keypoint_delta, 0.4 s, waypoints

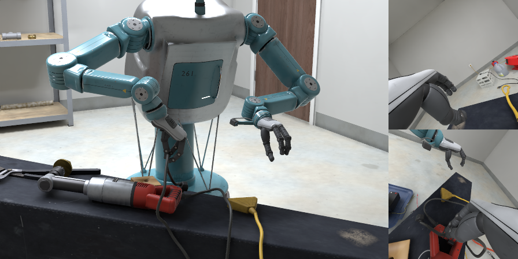R -74 528 1592, -18 96 23, 93 24 -27, 0, tips 13 39 125, 20 41 122, 3 53 127. L 259 535 1631, 15 82 -55, -42 56 71, 50, tips 15 -15 124, 21 -79 126, 4 -79 125. Camera 1101, 0 27 96, 100 0 0

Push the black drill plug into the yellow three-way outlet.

R576400522523500514520500506t513556457i495471477m503474484 L500500500498503503502498497t500500500i500500500m500500500
